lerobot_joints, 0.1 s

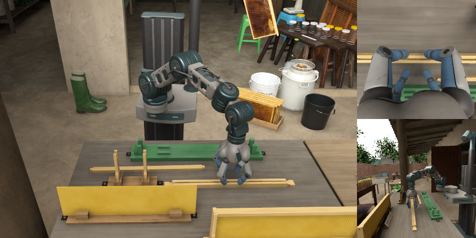R joints -2 -39 45 65 0 70 169, 600 327 54, 0 0 -100, -62 -78 0, 59, tips 0 -39 158, 39 0 157, 0 39 157, -39 0 157. Torso joints 509. Base. Camera 1444 183 833, -84 -5 -54, -7 100 2
{"j1.pos": -1.9, "j2.pos": -38.9, "j3.pos": 45.2, "j4.pos": 64.8, "j5.pos": 0.2, "j6.pos": 69.8, "j7.pos": 169.2, "grip.pos": 36, "thumb_x.pos": 0.0, "thumb_y.pos": -38.8, "thumb_z.pos": 157.7, "index_x.pos": 38.7, "index_y.pos": 0.0, "index_z.pos": 157.3, "middle_x.pos": 0.0, "middle_y.pos": 38.7, "middle_z.pos": 157.4, "ring_x.pos": -38.8, "ring_y.pos": 0.0, "ring_z.pos": 157.5, "t1.pos": 509.0, "forward.pos": 0.0, "left.pos": 0.0, "turn_left.pos": 0.0}

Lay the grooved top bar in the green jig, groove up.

{"j1.pos": -1.4, "j2.pos": -39.7, "j3.pos": 46.4, "j4.pos": 66.8, "j5.pos": 0.1, "j6.pos": 66.7, "j7.pos": 170.0, "grip.pos": 35, "thumb_x.pos": 0.0, "thumb_y.pos": -38.1, "thumb_z.pos": 157.7, "index_x.pos": 37.8, "index_y.pos": 0.0, "index_z.pos": 157.3, "middle_x.pos": 0.0, "middle_y.pos": 37.7, "middle_z.pos": 157.4, "ring_x.pos": -38.0, "ring_y.pos": 0.0, "ring_z.pos": 157.5, "t1.pos": 509.0, "forward.pos": 0.0, "left.pos": 0.0, "turn_left.pos": 0.0}
